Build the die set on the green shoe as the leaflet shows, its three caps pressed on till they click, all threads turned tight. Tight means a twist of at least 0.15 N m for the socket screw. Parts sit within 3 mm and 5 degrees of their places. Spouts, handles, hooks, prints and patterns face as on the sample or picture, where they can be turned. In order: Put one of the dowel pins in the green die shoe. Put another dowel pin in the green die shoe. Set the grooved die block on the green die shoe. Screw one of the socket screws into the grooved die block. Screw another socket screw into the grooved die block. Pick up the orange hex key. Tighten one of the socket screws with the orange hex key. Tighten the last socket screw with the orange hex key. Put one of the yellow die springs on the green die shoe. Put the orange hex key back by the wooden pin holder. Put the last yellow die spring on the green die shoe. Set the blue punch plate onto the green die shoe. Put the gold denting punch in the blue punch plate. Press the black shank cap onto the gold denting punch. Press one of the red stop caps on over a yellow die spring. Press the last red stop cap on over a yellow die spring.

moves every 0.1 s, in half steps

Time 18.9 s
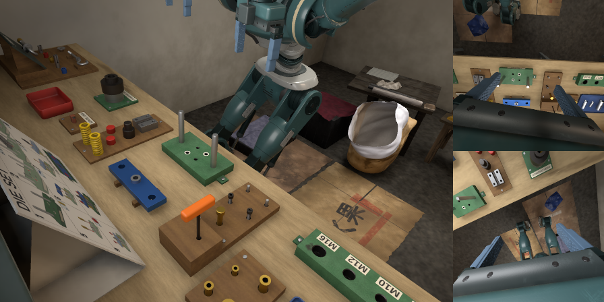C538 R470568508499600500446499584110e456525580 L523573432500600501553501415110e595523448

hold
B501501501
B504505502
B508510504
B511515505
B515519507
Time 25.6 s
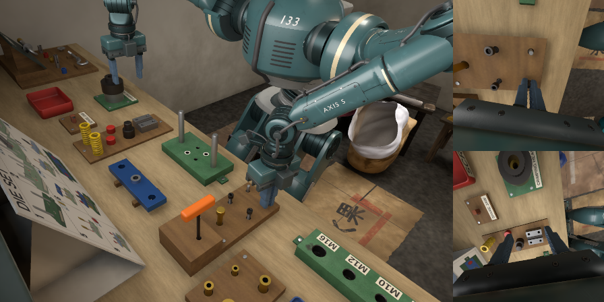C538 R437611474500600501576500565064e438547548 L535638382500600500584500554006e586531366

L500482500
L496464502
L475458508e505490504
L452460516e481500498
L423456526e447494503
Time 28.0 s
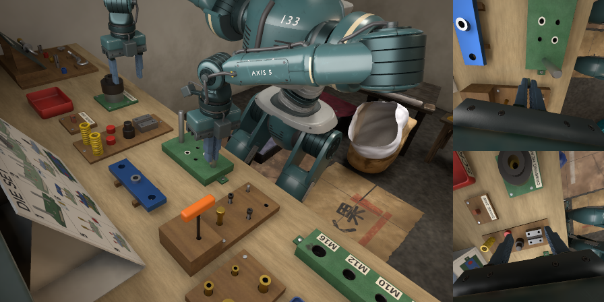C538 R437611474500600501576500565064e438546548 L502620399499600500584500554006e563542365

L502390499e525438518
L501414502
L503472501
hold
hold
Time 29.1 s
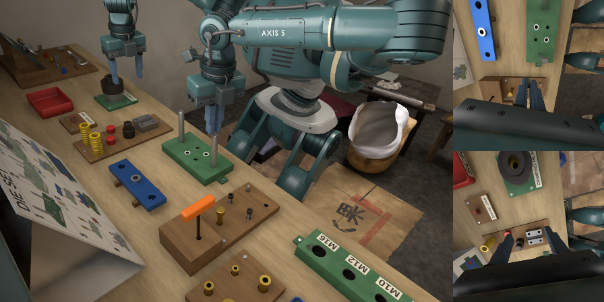C538 R437611474500600501576500565064e438546548 L501597398499600500587501549006e568532368

L501416502500532500500e512480510
L500474500499530498500
L499500498499518498500
L499502498500506500500
L500500500
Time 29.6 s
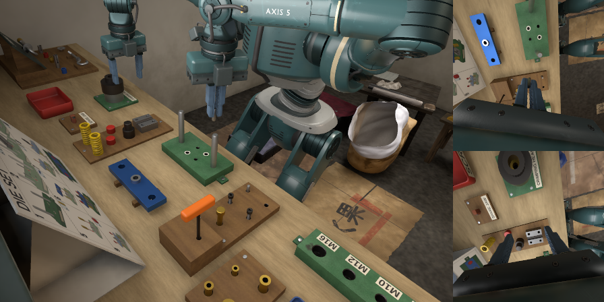C538 R437611474500600501576500565064e438547548 L502590399499600500594501533006e570529369

hold
hold
L500498500500492500500
L498498501500484500500
L498498501500482500500
L499500498500482500500
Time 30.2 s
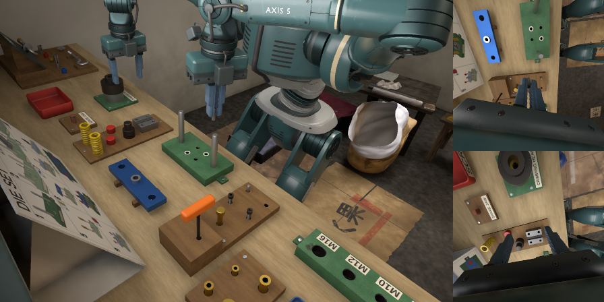C538 R437611474500600501576500565064e438547548 L501590399499600500591501541006e570528370

L501500497500480500500
L502500499500480500500
L503500501500482500500
L504500503500482500500e502502499
L501500502500480500500
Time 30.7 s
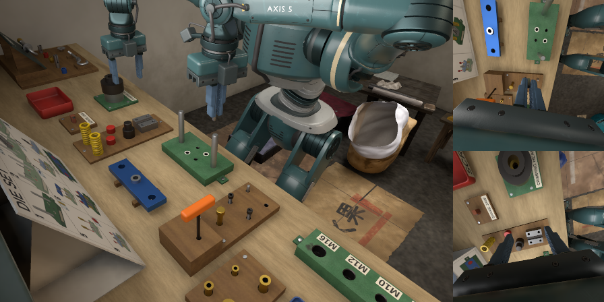C538 R437611474500600501576500565064e438547548 L502590399499600500582501557006e570527370

L499500503500480500500
L496500502500482500500
L498500501500484500500
L499502498500488500500
L501504497
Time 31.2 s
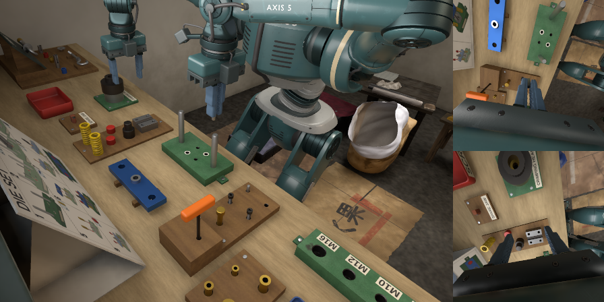C538 R437611474500600501576500565064e438547548 L501590399499600500573501569006e570526371

hold
hold
hold
L498498501500508500500
L496496502500516500500
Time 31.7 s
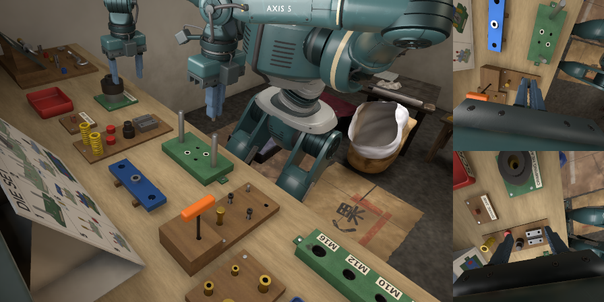C538 R437611474500600501576500565064e438547548 L501590399499600500575501567006e570526371

L498496501500520500500
L499498498500520500500e501510493
L502500495500520500500
L504500495500520500500
L504500500500518500500
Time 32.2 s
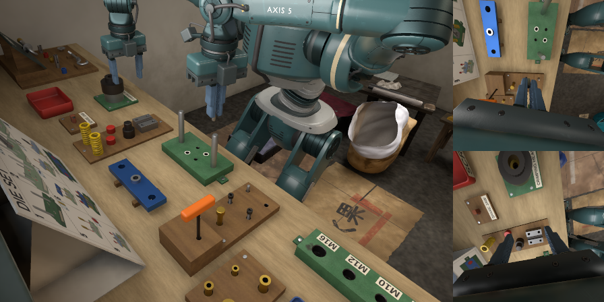C538 R437611474500600501576500565064e438547548 L502590398499600500586501552006e570528370

L504500503500518500500
L502500504500518500500
L498500505500520500500
L497500504500520500500
L496500500500518500500
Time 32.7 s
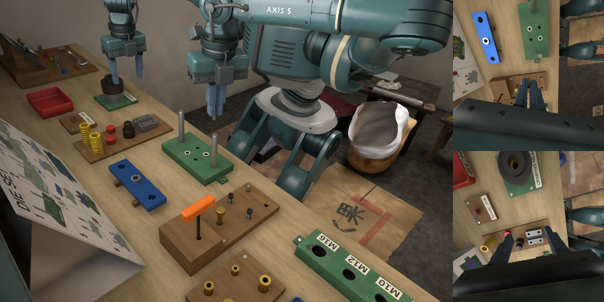C538 R437611474500600501576500565064e438547548 L502590399499600500593501536006e570528369

L496502497500510500500
L501504497
hold
hold
hold
L498498501500492500500
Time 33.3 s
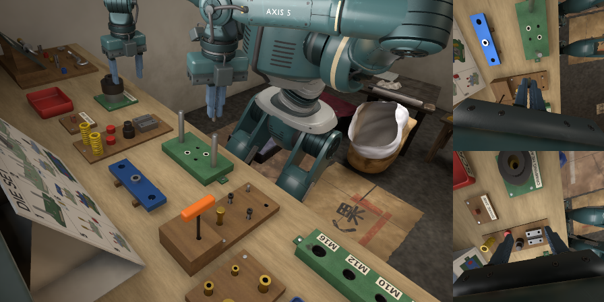C538 R437611474500600501576500565064e438547548 L502590399499600500594501533006e570529369

L496496502500484500500e496500500
L496496500500482500500
L498500496500482500500
L503500496500480500500
L505500497500480500500
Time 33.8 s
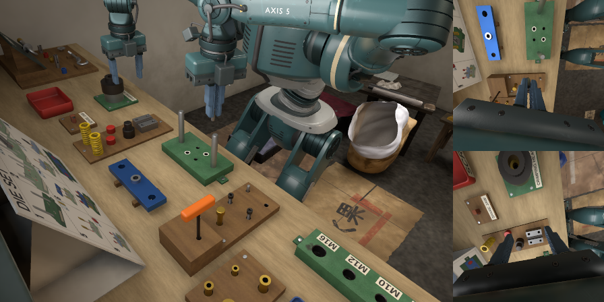C538 R437611474500600501576500565064e438546548 L501590398499600500588501548006e570528370

L504500500500482500500
L504500503500482500500
L503500505500480500500
L499500507500480500500
L496500505500482500500e494500501
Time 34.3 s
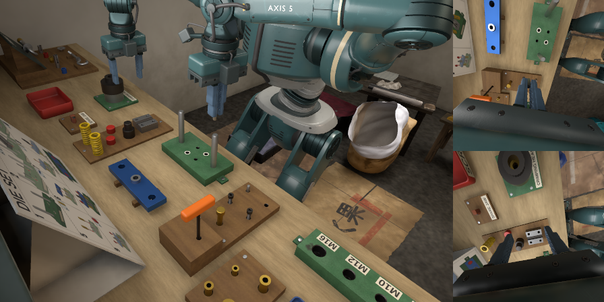C538 R437611474500600501576500565064e438546548 L502590399499600500579501562006e570526371

L494500501500484500500
L496502497500490500500
L500504496500496500500
L503504496
hold
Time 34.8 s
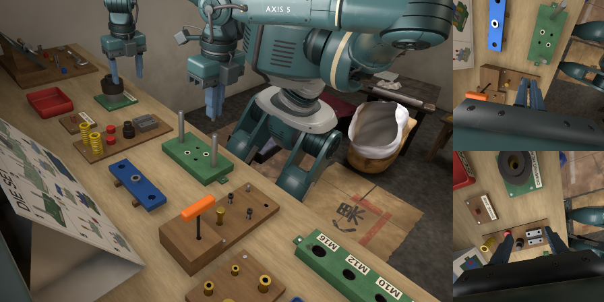C538 R437611474500600501576500565064e438546548 L501591399499600500572501569006e570527370

hold
hold
L502498483496502509500
L507496461490504521500
L515494425480508535500
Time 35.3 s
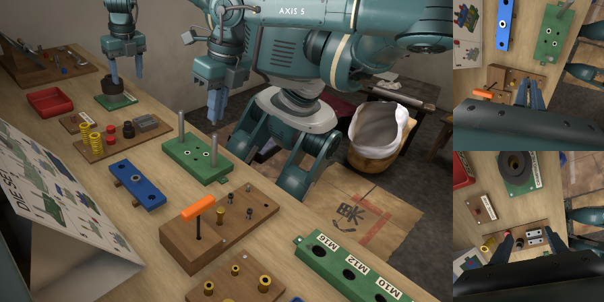C538 R437611474500600501576500565064e438546548 L502590393489599495573512567006e575527369

L519492398471512549500e627542475
L522486382467514558500e648570477
L524484382468514560500e650590490
L521484397471512553500
L517488415475508542500
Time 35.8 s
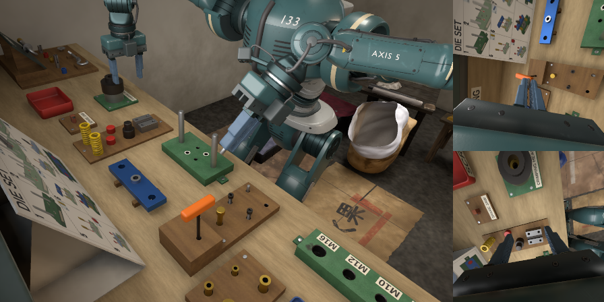C538 R437611474500600501576500565064e438546548 L508587364441577474561563549006e611545365

L512490440482506530500
L508494464489504517500e539524514
L504496482496502509500
L502498495499500503500
hold
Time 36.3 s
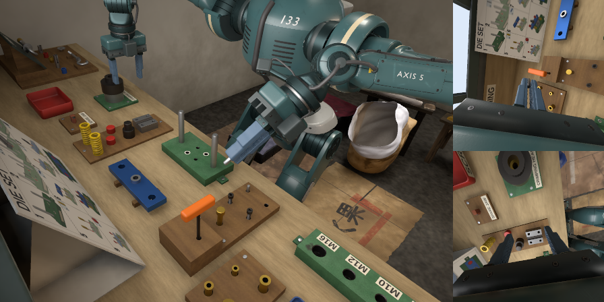C538 R437611474500600501576500565064e438547548 L509586357432567471554573542006e621553368

hold
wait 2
L498498501501500502500
L490488503502502512500
L480472506507506526500
L479458507509508534500
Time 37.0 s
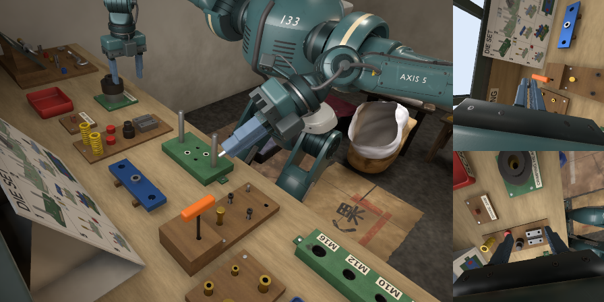C538 R437611474500600501576500565064e438546548 L507582358423559475545578543006e622554369

L482458505506508533500
L490472503502506521500
L496490502502502508500
L498498501501500502500
hold
hold
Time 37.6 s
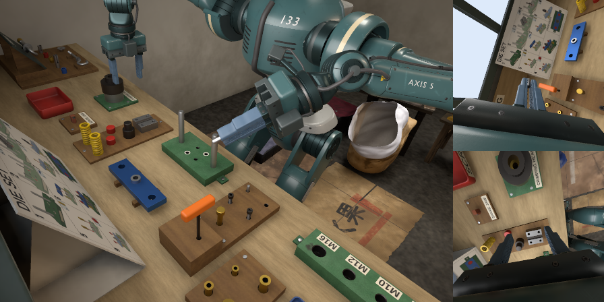C538 R437611474500600501576500565064e438546548 L505577359415549479536582544006e625557370

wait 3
L502500499
L503500496e504496503
L504500495500498500500e506494503
L504498495e504498503
L506500495500498500500e502498504
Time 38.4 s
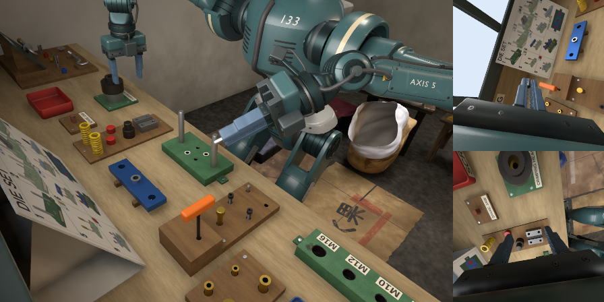C538 R437611474500600501576500565064e438546548 L505577358415549478536582544006e626556370

L507500492500496500500e505496504
L507498492e509498504
L509498491500496500500e509502504
L511500490e510500506
L511500490500496500500e510500506
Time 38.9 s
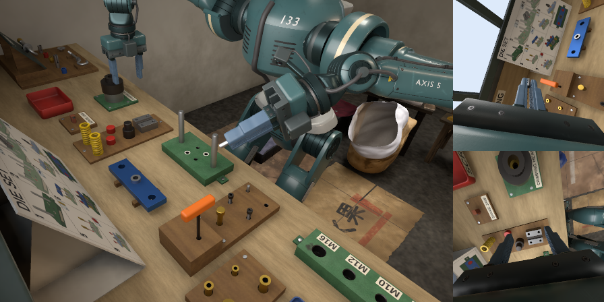C538 R437611474500600501576500565064e438547548 L507577356416548476534582545006e628556372

L512498489500496500500e510502506
L512500489502496499500e510502506
L511500487500494500500e510500506
L513500486500494500500e510504506
L514500488500496500500e511502508
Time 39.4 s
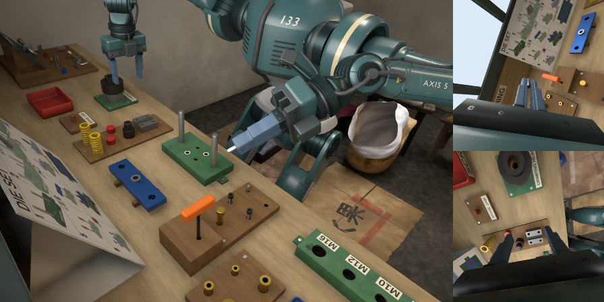C538 R437611474500600501576500565064e438546548 L510577353417548472532582547006e630557373

L514500488500496500500e511500508
L512500489500496500500e508500507
L511502490500496500500e510502506
L512502492500496500500e506492508
L512502492500496500500e507504505
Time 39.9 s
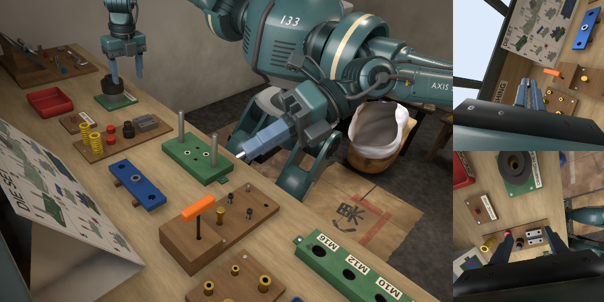C538 R437611474500600501576500565064e438547548 L513577351418548470531582548006e633557375

L508502494501496502500e505516502
L510504493503496501500e502530499
Le499558494
L500500500e488572486
L495502503e490534489
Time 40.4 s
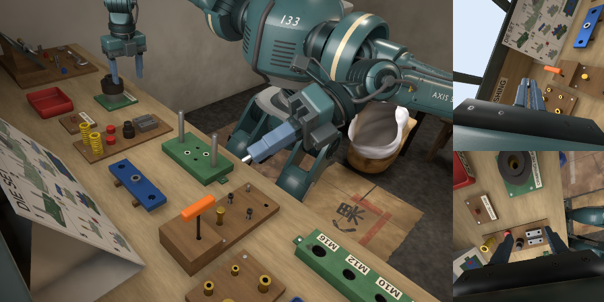C538 R437611474500600501576500565064e438546548 L515577350418548469529582550006e633568374

L495502503
L497502504500502500500
Re502500499 L497504504e503490501
L495504503500502500500e501494497
Re502498499 L494500505e496498497
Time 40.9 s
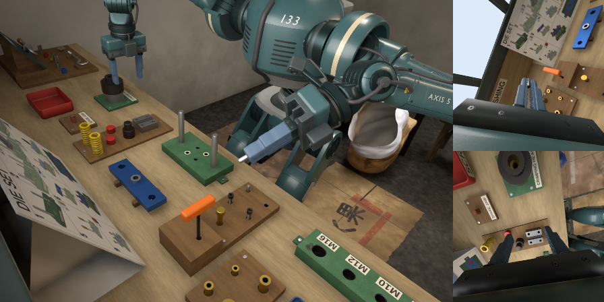C538 R437611474500600501576500565064e438546548 L513578351418548470530582549006e632567374

Re501508502 L491502509500502500500e494500497
L488500508500504500500e492502493
L487500509500504500500e492502493
L488502511501504502500e494500492
Re502500499 L489502513501504502500e494496497
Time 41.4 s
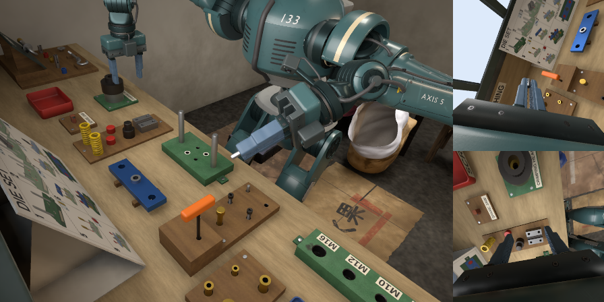C538 R437611474500600501576500564064e438546548 L510578354417548473532582548006e630568372

L488500511500506500500e492498493
Re502500499 L488498511e492494493
L488500511502504499500e493494495
L489496510500504500500e493494495
Re502496499 L491500509500504500500e494490497
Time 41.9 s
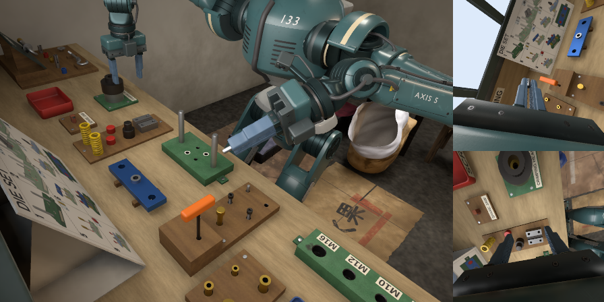C538 R437611474500600501576500565064e438546548 L507578357416548476534582546006e628566371

Re499508503 L491500509500504500500e496490497
L491496509501504502500e495494498
L491500509e493492499
L494500505500502500500e496490500
L496498505e497490499
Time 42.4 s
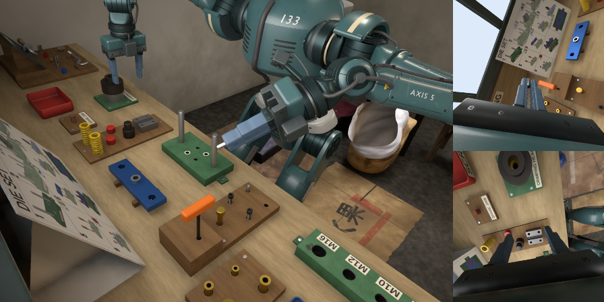C538 R437611474500600501576500565064e438546548 L505578359415548479535582545006e626564370

Re502498499 L496498505500502500500e497490499
L496500505e497494499
L496498502500502500500e500496500
Le498492501
L498498501
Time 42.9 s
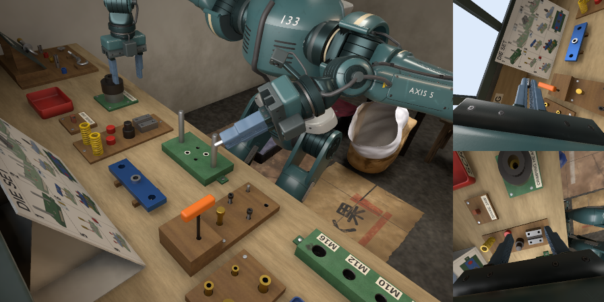C538 R437611474500600501576500565064e438546548 L504578360415548480536582545006e626562370

L499498503
hold
hold
hold
Le502490504
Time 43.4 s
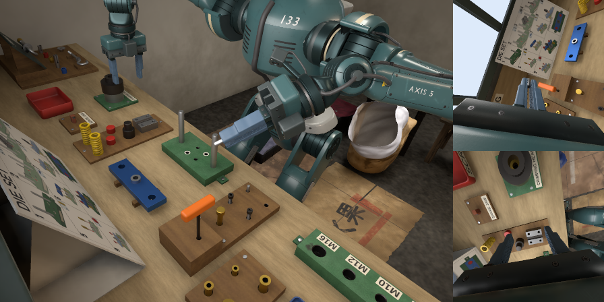C538 R437611474500600501576500565064e438546548 L504578360415549480536582545006e626562370

hold
hold
hold
hold
L494504514501502493500
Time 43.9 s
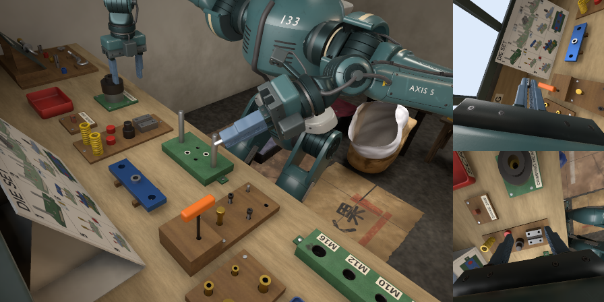C538 R437611474500600501576500565064e438546548 L504578360415549480537582544006e626560370

L488512533502504483500
L479522563504506469500
L472532589506508456500
L468538604507510449500
L469540609508510446500
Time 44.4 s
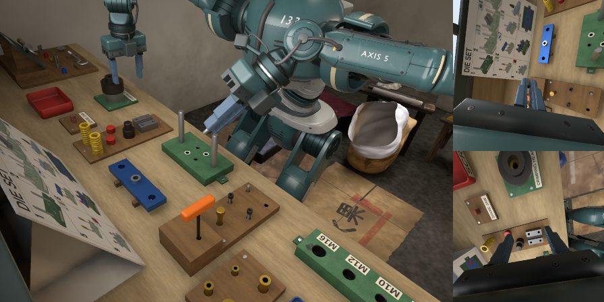C538 R437611474499600501576500565064e438546548 L498585381437577488566561544006e608548363

L468538611509510444500e350420497
L469538613509512444500e343428514
L470536612509512444500e340444531
L473536609509512444500
L476538598506510447500
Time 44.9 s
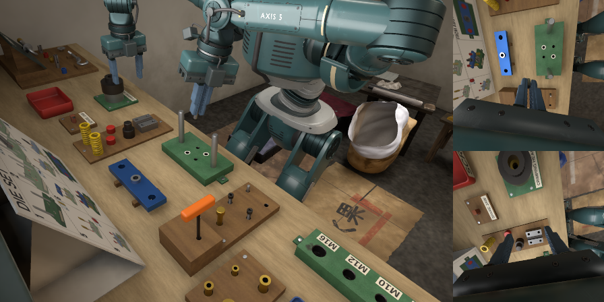C538 R437611474499600501576500565064e438546548 L491595407480598496589520540006e566532369

L478542584506510456500
L477556568505506475500
L477572555
L482592539e447532519
L487602527e457538513
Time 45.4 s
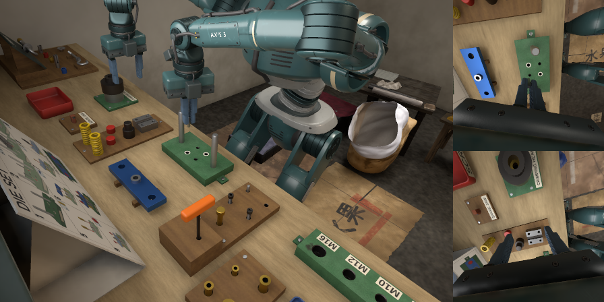C538 R437611474499600501576500565064e438546548 L486615425501600499593499536006e542537378

L493596513
L497580506
L498554501
L500532500
L500514500
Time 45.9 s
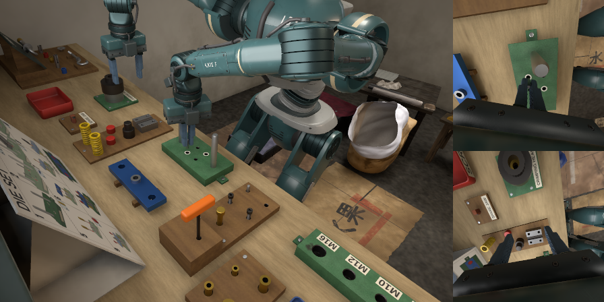C538 R437611474500600501576500565064e438546548 L485631427500600499593500536006e536546379

hold
hold
hold
L499508498
L499516498499500498500
L499518498
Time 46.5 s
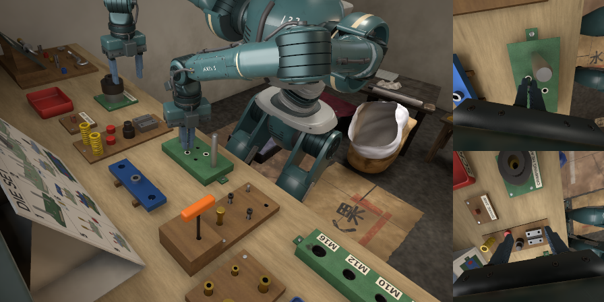C538 R437611474500600501576500565064e438546548 L485633427501600499593499536006e535548379

L499516498
L500518500
L501518502
L500520500500500500500
L500520500
